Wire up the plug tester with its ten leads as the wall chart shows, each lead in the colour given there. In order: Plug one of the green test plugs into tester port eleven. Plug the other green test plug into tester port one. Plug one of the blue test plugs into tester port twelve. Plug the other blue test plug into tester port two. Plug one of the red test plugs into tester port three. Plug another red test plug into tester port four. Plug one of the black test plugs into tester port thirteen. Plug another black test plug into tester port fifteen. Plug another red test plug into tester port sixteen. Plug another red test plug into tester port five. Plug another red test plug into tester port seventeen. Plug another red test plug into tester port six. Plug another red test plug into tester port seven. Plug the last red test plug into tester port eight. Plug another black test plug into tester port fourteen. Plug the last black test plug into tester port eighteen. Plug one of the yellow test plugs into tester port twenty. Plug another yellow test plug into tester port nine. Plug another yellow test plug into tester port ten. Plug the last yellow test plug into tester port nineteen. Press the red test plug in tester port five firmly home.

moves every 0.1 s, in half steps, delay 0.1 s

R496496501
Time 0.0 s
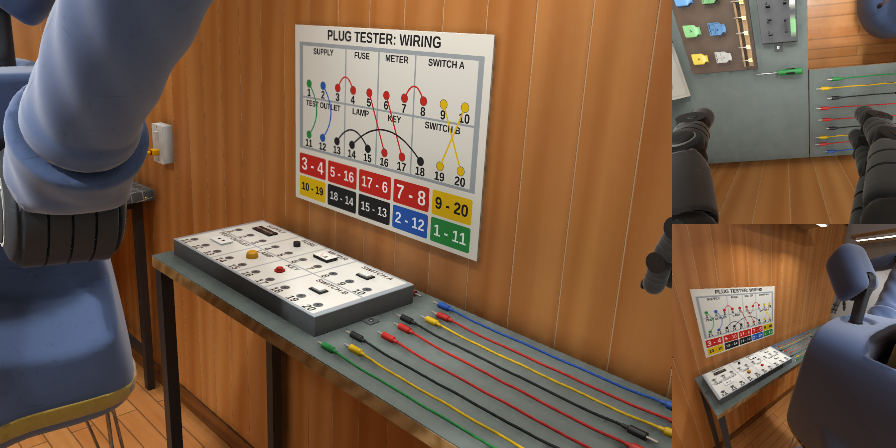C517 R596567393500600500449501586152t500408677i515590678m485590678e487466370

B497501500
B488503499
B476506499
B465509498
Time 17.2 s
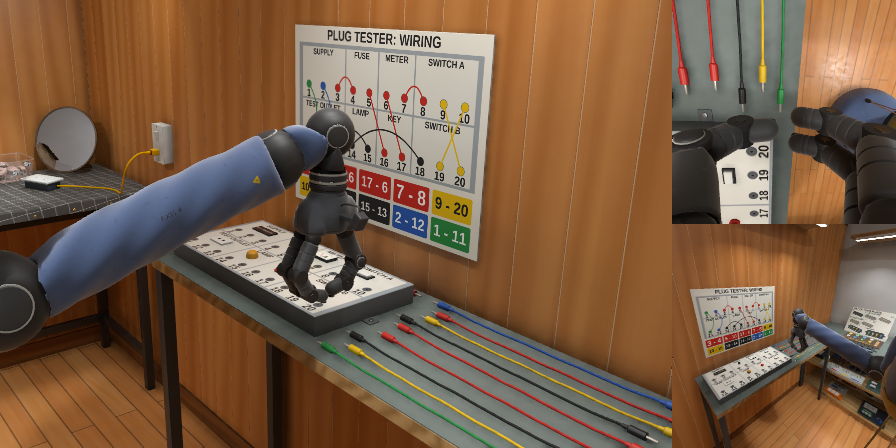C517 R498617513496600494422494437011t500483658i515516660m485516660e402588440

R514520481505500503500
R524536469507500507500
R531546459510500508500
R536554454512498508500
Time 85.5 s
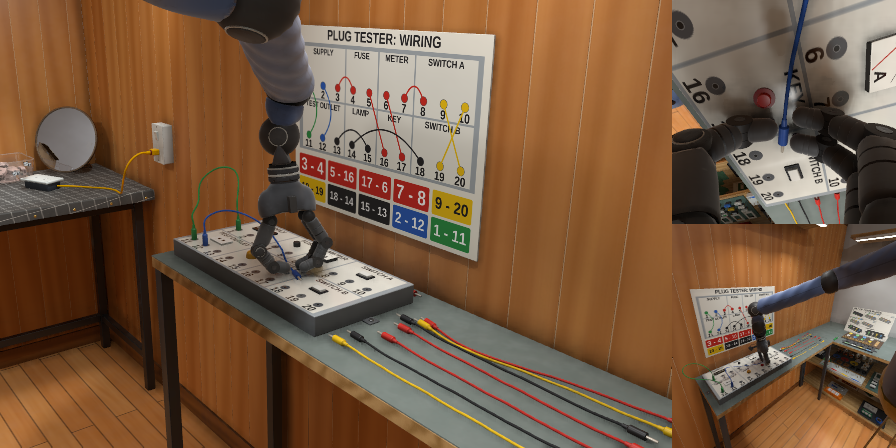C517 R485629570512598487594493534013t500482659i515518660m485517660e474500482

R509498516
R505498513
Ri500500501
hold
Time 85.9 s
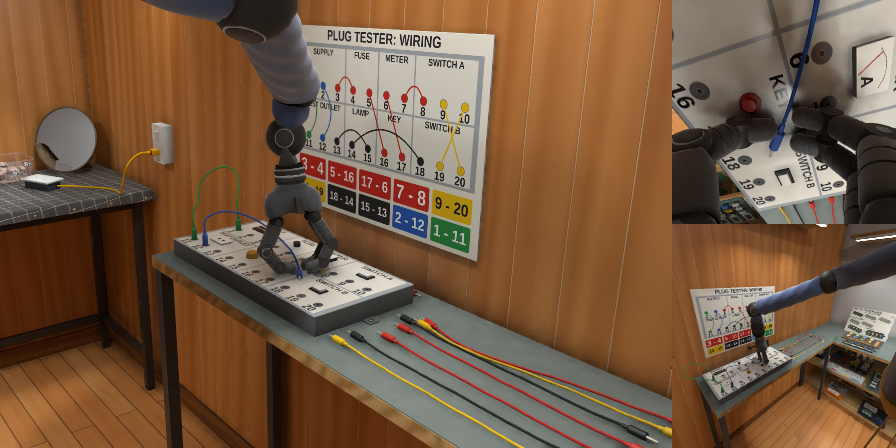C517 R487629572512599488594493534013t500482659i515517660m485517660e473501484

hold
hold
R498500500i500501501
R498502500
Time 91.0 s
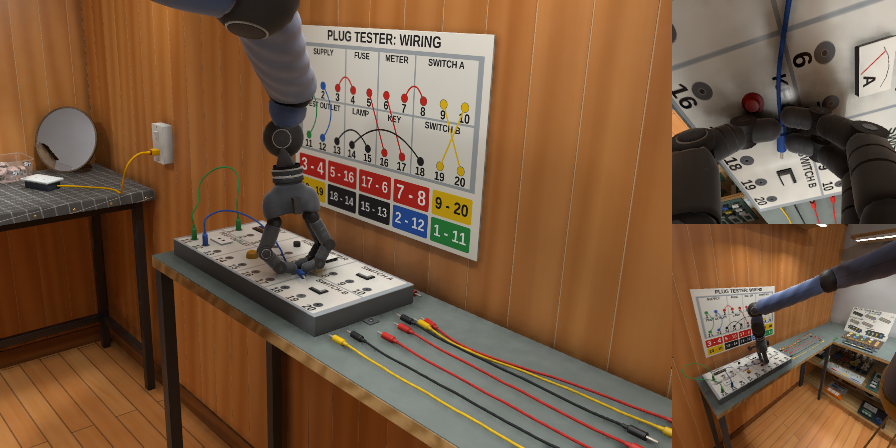C517 R487629572513599488594492534001t500486659i515506659m485512660e474499483

Rt500498500i500507501m500503500
Rt500496500i500510501m500505500
Ri500510501
Ri500508501
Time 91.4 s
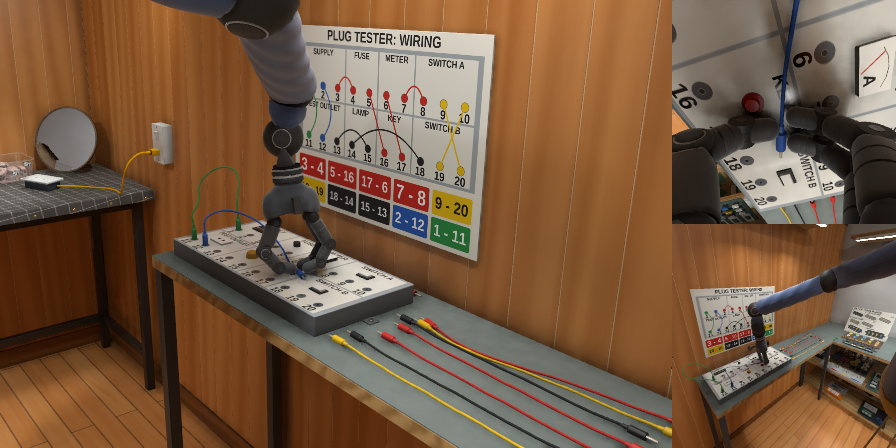C517 R487629572513599488594492534010t500482659i515514660m485516660e474499483

Ri500506500
hold
Ri500502500
Ri500499500
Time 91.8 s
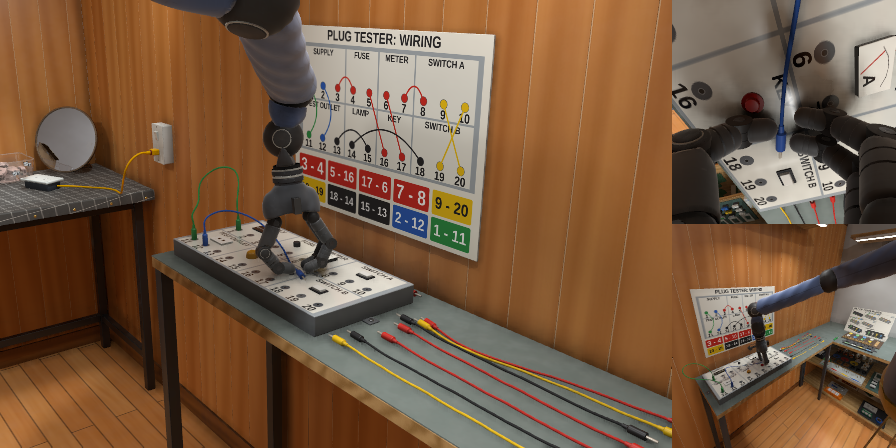C517 R487629572513598488594492534014t500481658i515518660m485517660e474499483

Ri500498500
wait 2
R496498499494498501500
R494498499489498504500
Ri500499501
R496498501496500501500
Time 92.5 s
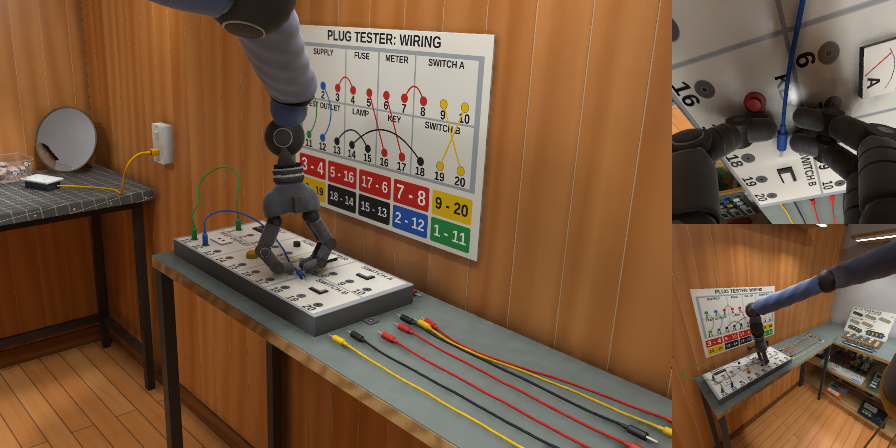C517 R486629572511598484594495535013t500481658i515517659m485517660e472499487

hold
hold
Rt500504500i500496501m500496500
Rt500505500i500496501m500495500
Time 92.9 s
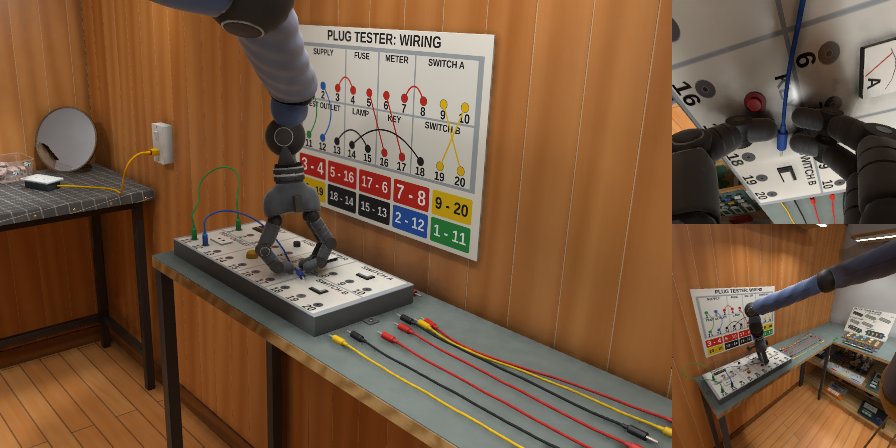C517 R486629571511598484594495535009t500484659i515515660m485515660e472499488

Ri500496500
Rt500504500i500495500m500495500
Rt500499500m500500501
Ri500496501
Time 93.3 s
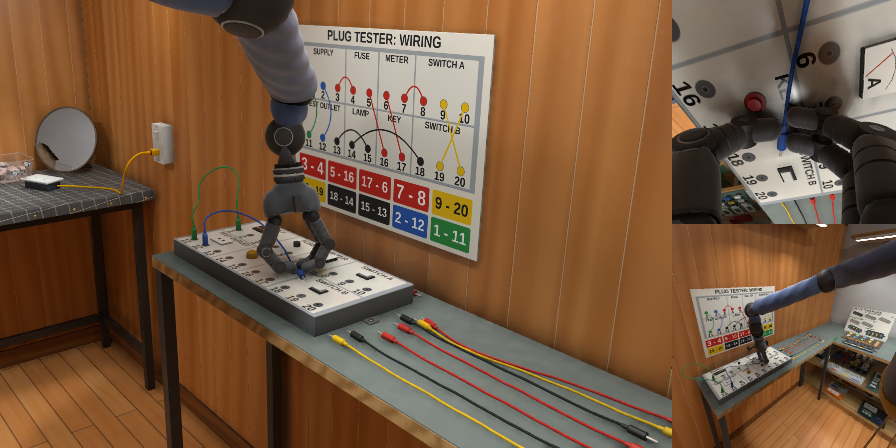C517 R486629571511598483594495535003t500485659i515510659m485513661e472499488

Ri500496501
Ri500496501
Ri500496501
Ri500496501
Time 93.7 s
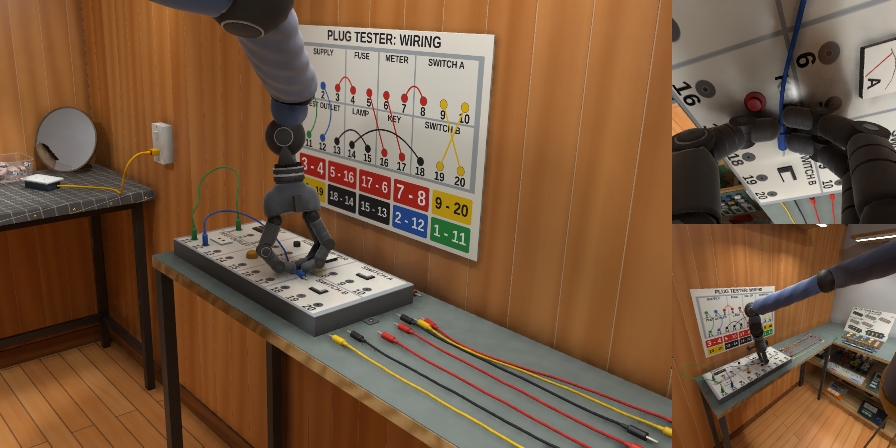C517 R486629571511598483594495535002t500484659i515505660m485513661e472499488

Rt500503499i500500499m500497499
Rt500505498i500500499m500496498
Ri500500499
hold
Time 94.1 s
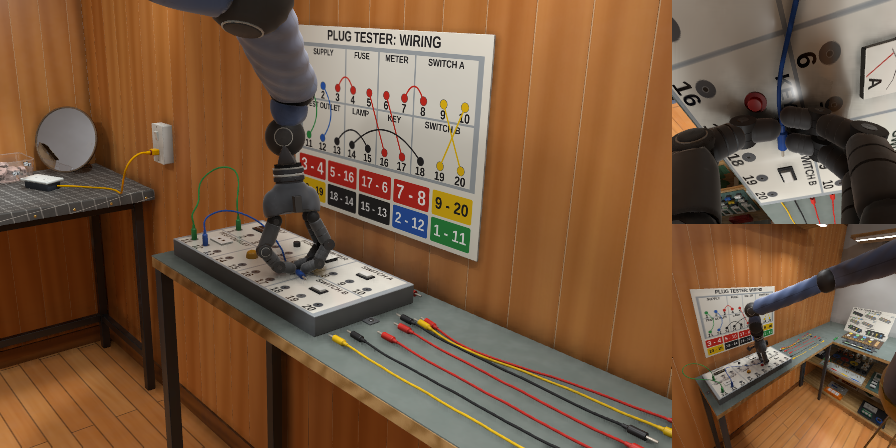C517 R486629571511598483594496535001t500485659i515505659m485512660e472499488

hold
R498490500
R498480500
R498464500t500503498i500499500
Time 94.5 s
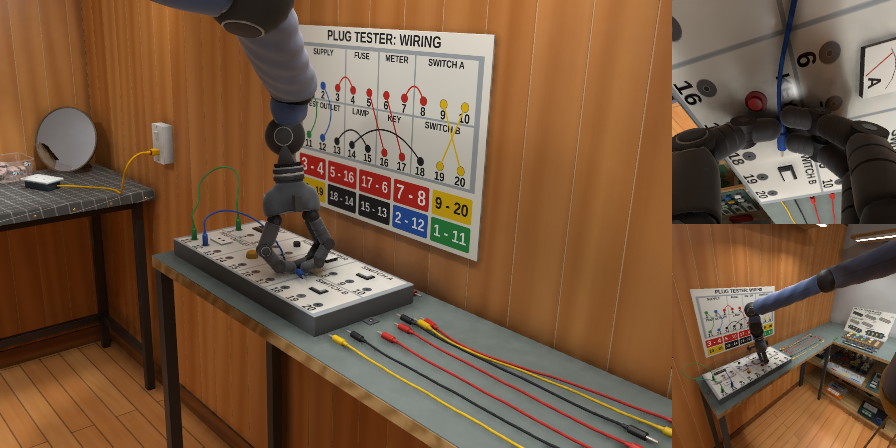C517 R486627571511598483594495535001t500485659i515506659m485512660e472498487

R496454501m500497499e509470502
R498452500e510456508
R498460500e507454515
R498476500e502474512
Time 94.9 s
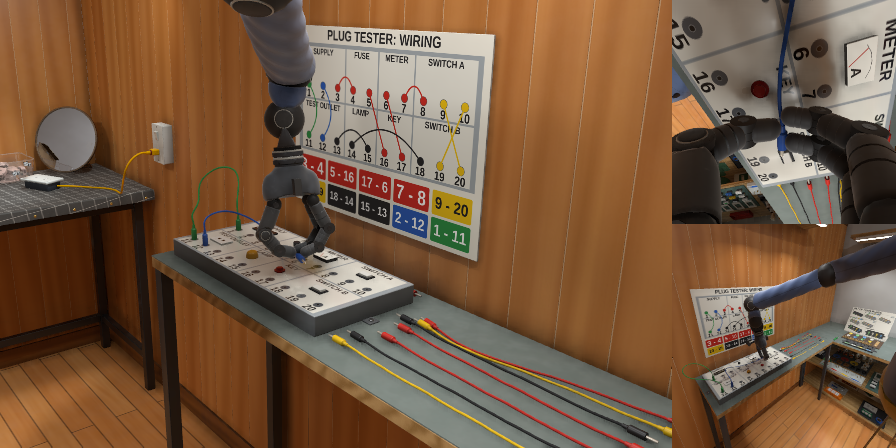C517 R486619571511598484594495535001t500485659i515506660m485512660e475490487

hold
hold
hold
hold
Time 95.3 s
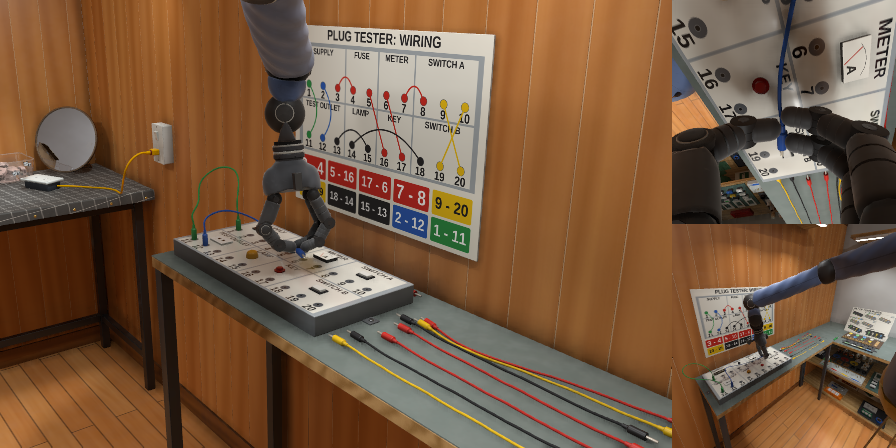C517 R486618571511598483594495535001t500485659i515506660m485512660e475488488

R489476506
R482458514502500502500e504470507
R483452516516500507500t500504498i500498499m500496499e523466463
R482458512531500514500e541486408
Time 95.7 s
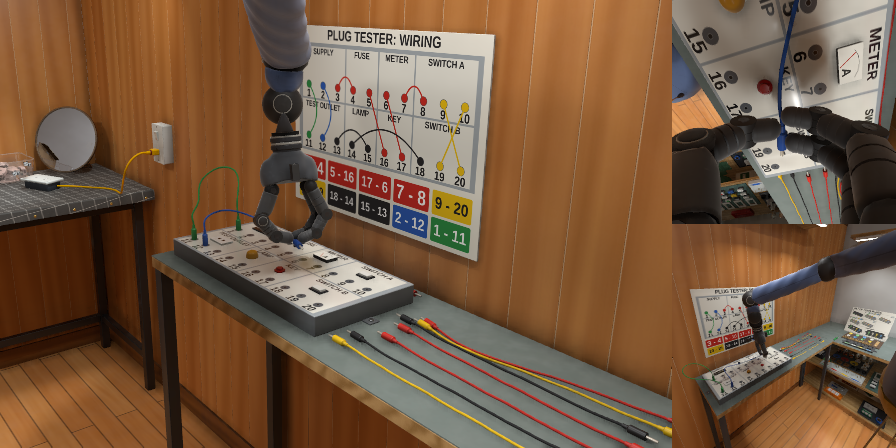C517 R483611574508599491594496535001t500485659i515506660m485512661e477483485

R485460507544500518500i500497499m500496498e548508366
R482464510551500520500t500505497m500495497e542522353
R478468513551500522500t500506496i500496498
R475472517551502522500t500507496m500494497
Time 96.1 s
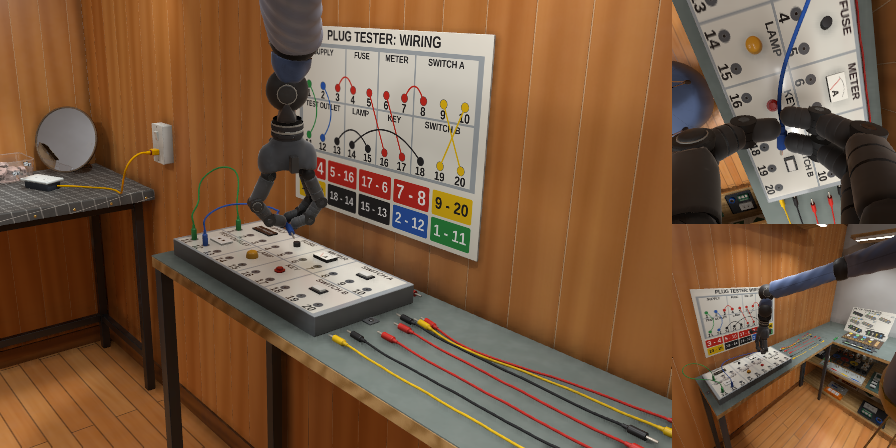C517 R480605577496598520594497534001t500485659i515505660m485512660e486486457

R471478520553502520500i500496498
R469482520553502520500e494572367
R467484521555504520500t500508496e485574375
R468486523555506520500m500493497
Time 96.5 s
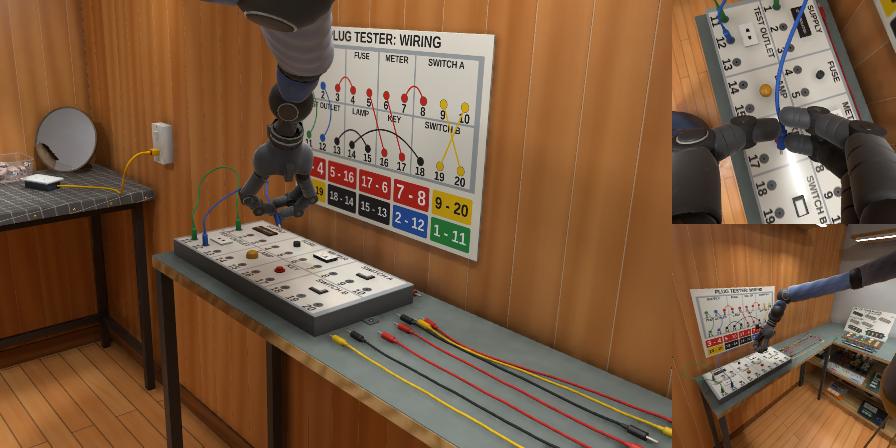C517 R473601583483581556595498531000t500486660i515504659m485512660e486498432

R464490524555508520500
R463494528555510518500
R460500533554512516500e447606431
R457504539554514516500e439612451
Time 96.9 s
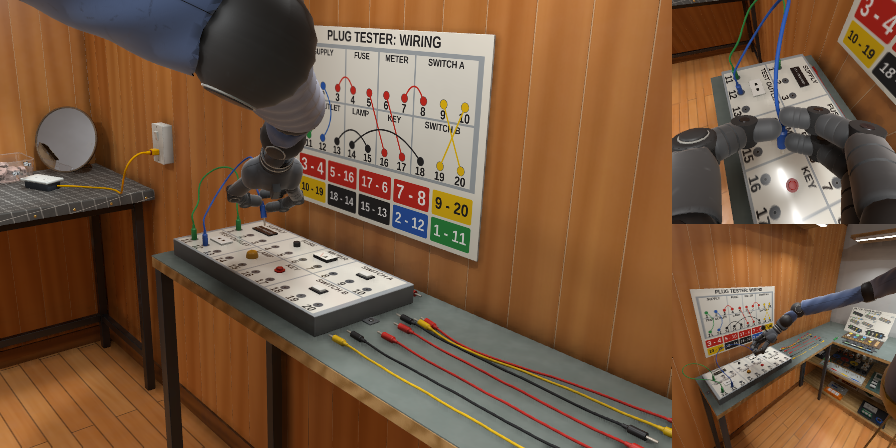C517 R466599589480557579597500525000t500486660i515504660m485512661e478517416

R452512546554518514500e427624470
R451526553551524512500e414636491
R459552557547530509500e401644516
R466574564538532507500e392642542
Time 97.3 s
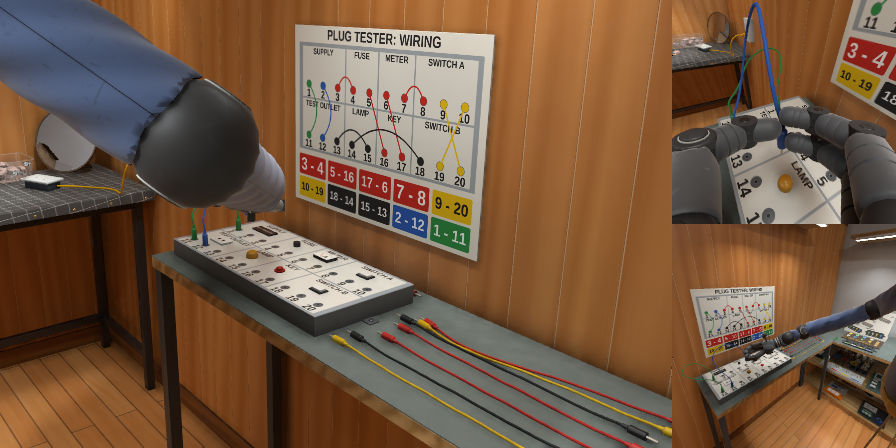C517 R457604601489526596599502511000t500486660i515504660m485512661e463542415

R481576577523528503500e408612572
R492560591513518502500e435574593
R497536598e461542600
R500518592e476522593
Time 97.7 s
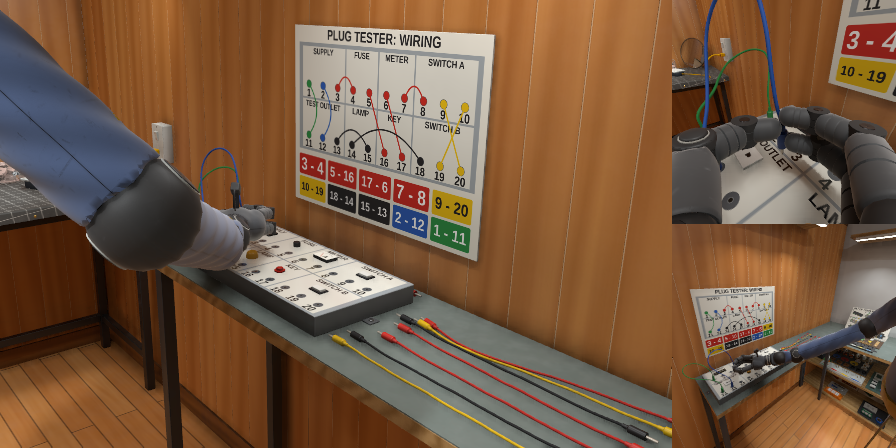C517 R455616619500515599600504500000t500486660i515504660m485512661e449558433

R500506571e484508573
R498500549
R497500525
R498498509498502498500
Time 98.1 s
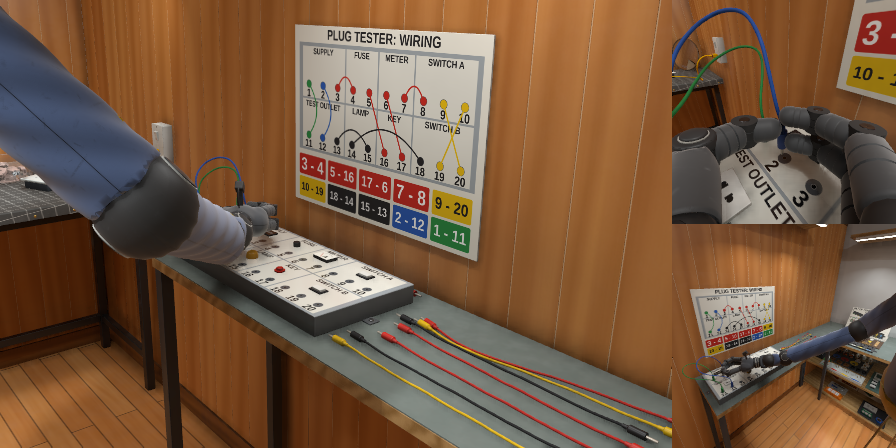C517 R455617630501514599600504499000t500486660i515504660m485512661e446560444

Rt500505497i500498499m500495498
Ri500499499
hold
hold
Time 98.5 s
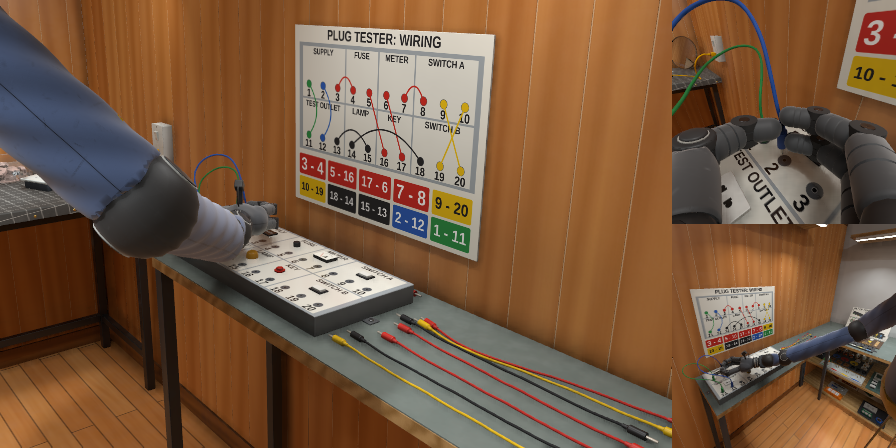C517 R455617630501515599600503498000t500486660i515505660m485512661e447559444

R498500500
R498500500
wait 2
R498498500498500500500
R498498500496500501500
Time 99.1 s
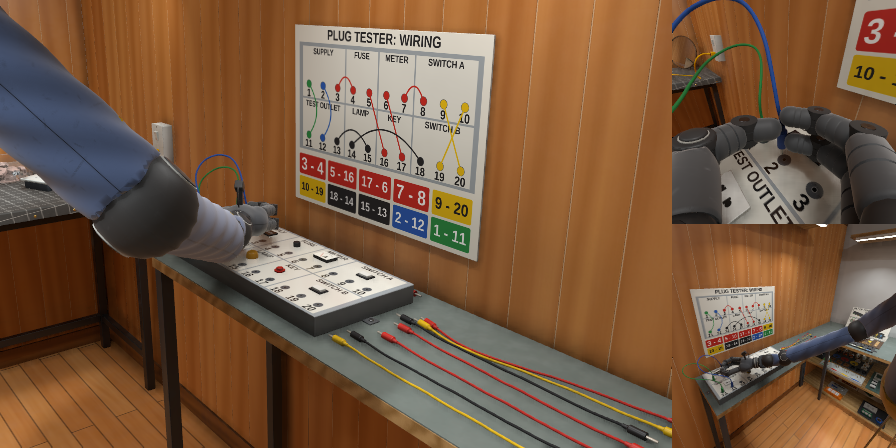C517 R455617630501516599600504498000t500486660i515505660m485512661e447559444

R500498500494502499500
R500498500494502499500
R498498500494500499500
R498500500492500500500
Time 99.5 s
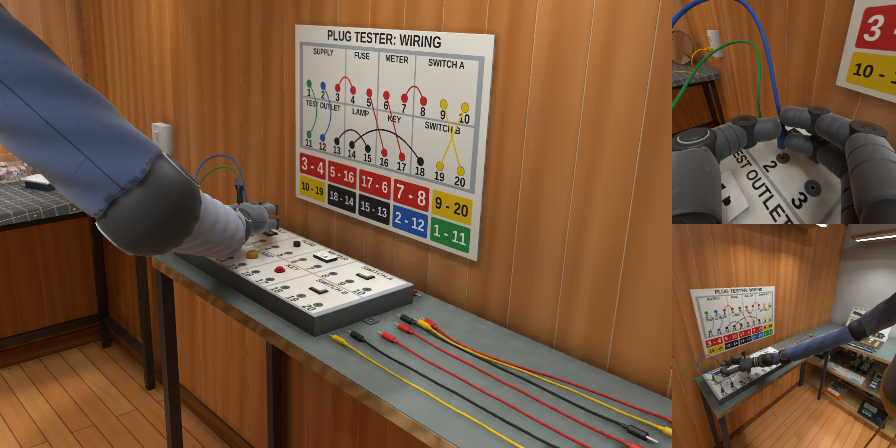C517 R456617630502519598600503497000t500486660i515505660m485512661e448558443

R498498500492500500500
R498498500494500499500
R498502502
R499504504
